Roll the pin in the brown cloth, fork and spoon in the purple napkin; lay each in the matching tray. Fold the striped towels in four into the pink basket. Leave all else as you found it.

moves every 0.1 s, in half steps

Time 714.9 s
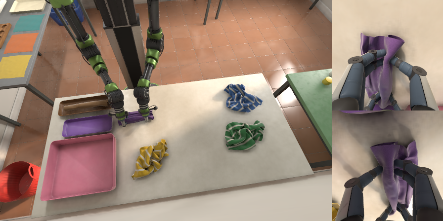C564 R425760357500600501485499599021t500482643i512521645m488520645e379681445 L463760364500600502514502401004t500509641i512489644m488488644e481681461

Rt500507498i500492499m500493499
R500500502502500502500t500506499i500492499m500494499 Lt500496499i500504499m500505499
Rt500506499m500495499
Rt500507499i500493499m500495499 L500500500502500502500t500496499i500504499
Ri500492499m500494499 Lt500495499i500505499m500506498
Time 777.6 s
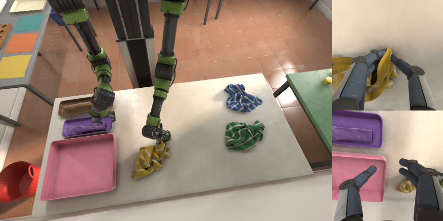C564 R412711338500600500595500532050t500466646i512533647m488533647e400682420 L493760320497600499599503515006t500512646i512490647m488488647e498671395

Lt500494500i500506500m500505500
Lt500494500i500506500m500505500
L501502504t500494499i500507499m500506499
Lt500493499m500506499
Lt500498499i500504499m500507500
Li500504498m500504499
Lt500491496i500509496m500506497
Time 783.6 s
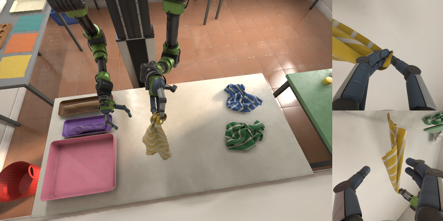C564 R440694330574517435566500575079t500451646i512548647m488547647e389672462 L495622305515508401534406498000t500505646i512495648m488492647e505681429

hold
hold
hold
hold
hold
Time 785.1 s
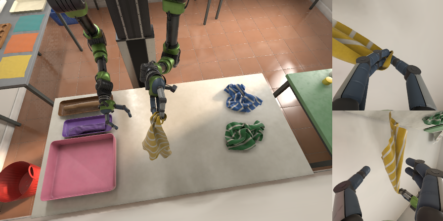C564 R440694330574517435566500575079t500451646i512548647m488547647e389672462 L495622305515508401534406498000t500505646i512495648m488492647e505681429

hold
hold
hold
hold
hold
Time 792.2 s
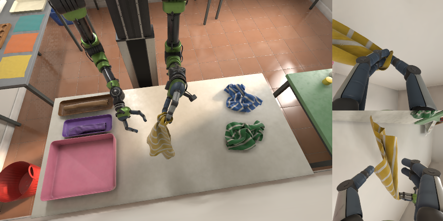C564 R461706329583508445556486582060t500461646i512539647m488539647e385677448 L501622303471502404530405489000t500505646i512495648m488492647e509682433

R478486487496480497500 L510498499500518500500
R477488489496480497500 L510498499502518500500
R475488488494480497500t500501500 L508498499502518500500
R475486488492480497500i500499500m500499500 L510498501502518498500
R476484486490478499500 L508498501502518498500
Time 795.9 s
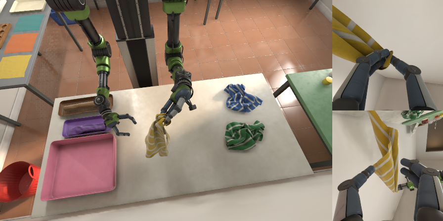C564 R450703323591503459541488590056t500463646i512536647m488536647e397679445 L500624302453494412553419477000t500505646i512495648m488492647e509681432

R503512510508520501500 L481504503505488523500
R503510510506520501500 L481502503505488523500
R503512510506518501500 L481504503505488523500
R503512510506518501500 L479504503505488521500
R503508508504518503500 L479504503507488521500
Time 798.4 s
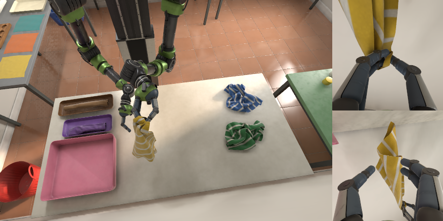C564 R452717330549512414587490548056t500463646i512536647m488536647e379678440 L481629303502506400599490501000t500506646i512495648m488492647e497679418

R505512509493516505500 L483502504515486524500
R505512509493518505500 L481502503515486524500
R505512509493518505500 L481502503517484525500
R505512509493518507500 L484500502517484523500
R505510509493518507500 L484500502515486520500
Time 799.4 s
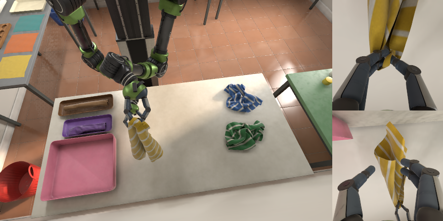C564 R453722332530508405595500530056t500463646i512536647m488536647e386680430 L475630303515526405597514519000t500506646i512495648m488492647e485672404

hold
hold
hold
hold
L504500503
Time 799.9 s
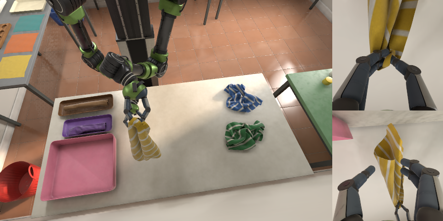C564 R453722333530508405595500530056t500463646i512536647m488536647e386680430 L475630303515526405597514519000t500506646i512495648m488492647e485672404

hold
hold
L501498504
hold
hold
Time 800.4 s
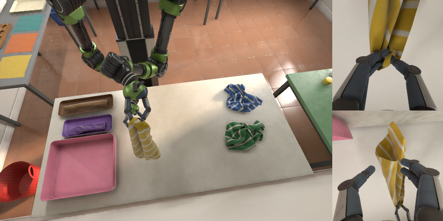C564 R453722333530508405595500530056t500463646i512536647m488536647e386680430 L475631303515526405597514519000t500506646i512495648m488492647e486672405

hold
hold
hold
hold
hold
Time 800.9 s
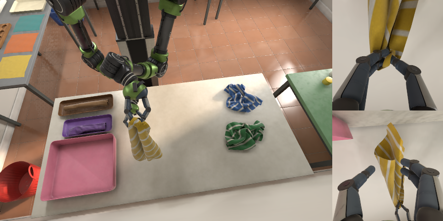C564 R453722333530508405595500530056t500463646i512536647m488536647e386680430 L475631303515526405597514519000t500506646i512495648m488492647e486672405

hold
hold
hold
hold
hold
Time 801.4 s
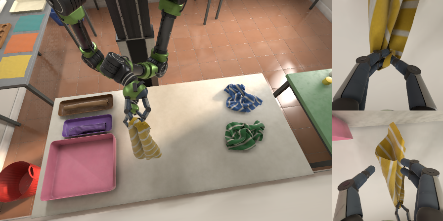C564 R453722333530508405595500530056t500463646i512536647m488536647e386680430 L475631303515526405597514519000t500506646i512495648m488492647e486672405

hold
hold
hold
hold
hold
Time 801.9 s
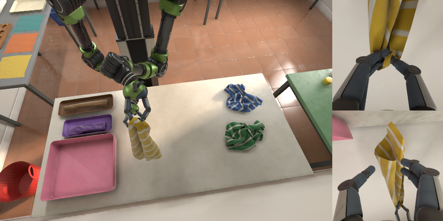C564 R453722333530508405595500530056t500463646i512536647m488536647e386680430 L475631303515526405597514519000t500506646i512495648m488492647e486672405

hold
hold
hold
hold
hold
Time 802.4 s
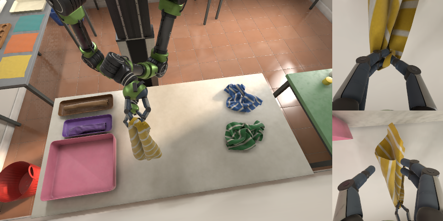C564 R453722333530508405595500530056t500463646i512536647m488536647e386680430 L475631303515526405597514519000t500506646i512495648m488492647e486672405

hold
hold
hold
hold
hold
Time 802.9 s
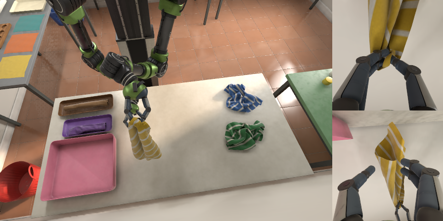C564 R453722333530508405595500530056t500463646i512536647m488536647e386680430 L475631303515526405597514519000t500506646i512495648m488492647e486672405

hold
hold
hold
hold
R502498500503500494500
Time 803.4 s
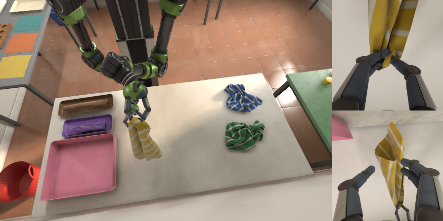C564 R453722333530508405595500530056t500463646i512536647m488536647e386680430 L475631303515526405597514519000t500506646i512495648m488492647e486672405

R504498501508498489500
R504498501513496480500
R506496501518494472500
R506496501521494467500
R506496501523492465500
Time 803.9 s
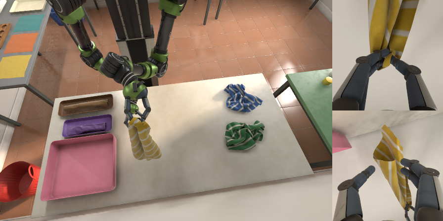C564 R454721332534513407593480531056t500463646i512536647m488536647e384680432 L475631303515526405597514519000t500506646i512495648m488492647e486672405

R508496501522492463500
R508494501522492463500
R508494501520492460500
R508494499520494460500
R508496501520494460500
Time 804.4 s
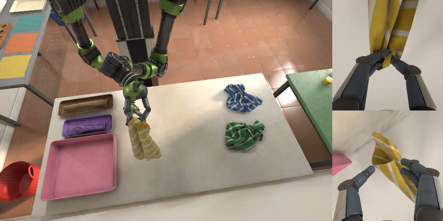C564 R456721332543516411582453531056t500463646i512536647m488536647e380679437 L475631303515526405597514519000t500506646i512495648m488492647e486672405

R510496501518494462500
R510496501518494462500
R508496499516496462500t500501500i500499500m500499500
R508496499516496462500
R508496501514496462500
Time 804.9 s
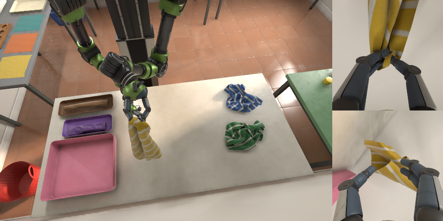C564 R458720332550513415562426525055t500463646i512536647m488536647e380678440 L475631303515526405597514519000t500506646i512495648m488492647e486672405

R508496501514496462500
R508498501512498459500
R510498501512498459500
R510498501512498459500
R510498501510498461500
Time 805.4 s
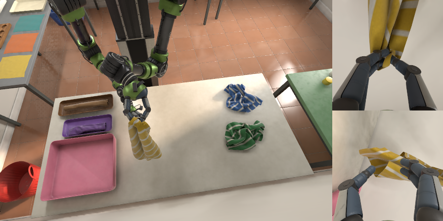C564 R460720331554506416540410519055t500464646i512536647m488536647e381677443 L475631303515526405597514519000t500506646i512495648m488492647e485672405

R508498501510500461500m500499500
R508498501510500461500
R510498501510500461500
R510496501508500461500
R510498501508502461500
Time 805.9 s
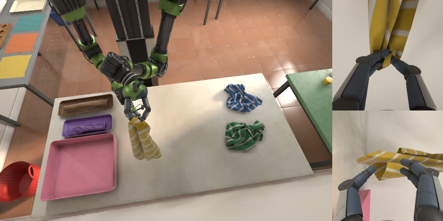C564 R461719331555496416512402513055t500464646i512536647m488535647e382677444 L475631303515526405597514519000t500506646i512495648m488492647e485672405

R510498501506502460500
R512498502506502460500
R510498501506502460500
R510496499506504460500
R510496501505504462500
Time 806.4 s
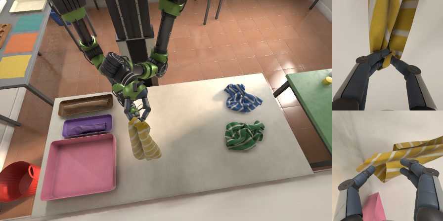C564 R463718331549483414480402508055t500464646i512536647m488535647e383678443 L475631303515526405597514519000t500506646i512495648m488492647e485672405

R510498501505504464500
R508500503504502474500
R506500503
hold
hold
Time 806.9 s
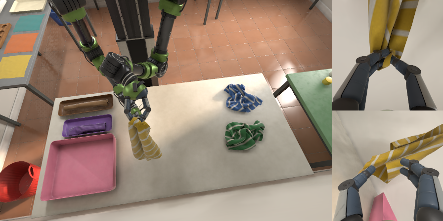C564 R464718331545478413467406506055t500464646i512536647m488535647e384678442 L475631303515526405597514519000t500506646i512495648m488492647e485672405

hold
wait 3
R503498505
hold
hold
hold
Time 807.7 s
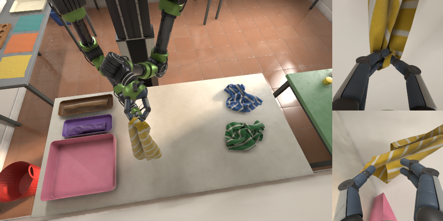C564 R464718331545478414467406506055t500464646i512536647m488535647e384678442 L475631303515526405597514519000t500506646i512495648m488492647e486672405

hold
R504500501502502488500t500501500i500499500m500499500
R508498501503504476500
R510498501504504470500
R512498504504502472500
R510498503503502476500
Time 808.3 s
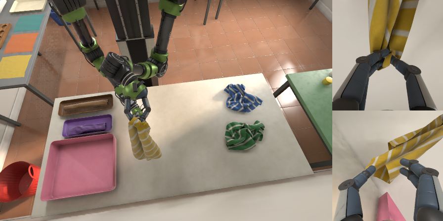C564 R465718331540474412454411505053t500464646i512535647m488535647e385679440 L475631303515526405597514519000t500506646i512495648m488492647e485672405

R508498503503504476500
R508498501504506472500
R510496501505508468500
R512496502505510466500i500499500
R512498502505512466500
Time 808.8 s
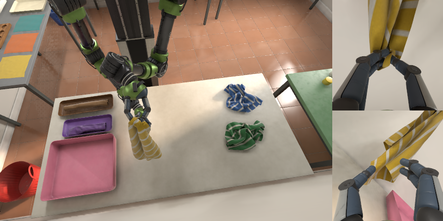C564 R467718331531469410437423505053t500464646i512535647m488534647e386680436 L475631303515526405597514519000t500506646i512495648m488492647e485672405

R512498502505510466500
R512498502507510467500
R512496502507510469500
R514496502507512469500
R514496502507514469500
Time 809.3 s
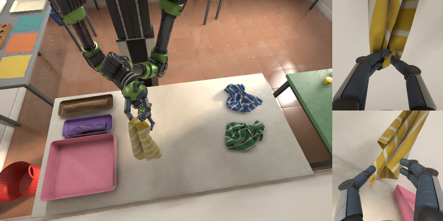C564 R469717330516468407420440507053t500464646i512534647m488534647e389681431 L475631303515526405597514519000t500506646i512495648m488492647e485672405

R512496502507514469500
R512496502507516469500t500501500
R512496502506516471500
R512496502506518471500
R512494502508518471500
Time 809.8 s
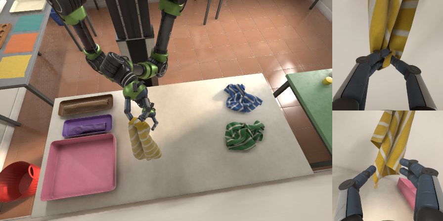C564 R471717330498471404410459515052t500465646i512534647m488534647e394681426 L475631303515526405597514519000t500506646i512495648m488492647e485672405

R512494502508520471500
R512494502508520471500
R514494500508522471500
R512496500510524471500
R514494500512524471500i500499500m500499500
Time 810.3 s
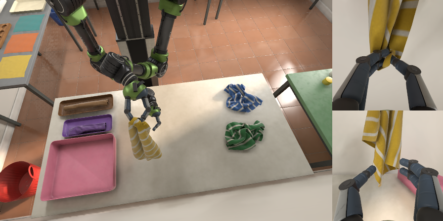C564 R473716330478480405406477527052t500465646i512534647m488534647e401682422 L475631303515526405597514519000t500506646i512495648m488492647e485672405

R512494502512526471500
R512494502512528473500
R512494500514530474500
R512492500514530474500
R512494500516530474500
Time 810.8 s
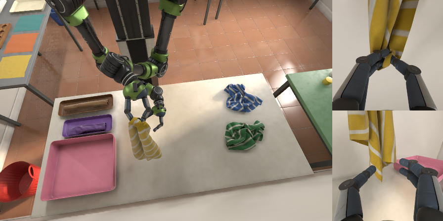C564 R475715330458493409410491542051t500465646i512534647m488534647e411681418 L475631303515526405597514519000t500506646i512495648m488492647e485672405

R512494500516530476500
R510494499515528480500
R508494501512522484500
R506496501508516489500
hold
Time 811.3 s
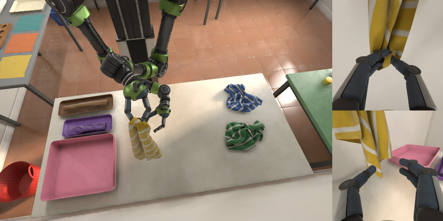C564 R477715329441511420420500559051t500465646i512534647m488534647e420679414 L475631303515526405597514519000t500506646i512495648m488492647e485672405

hold
hold
hold
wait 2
R496498501
hold
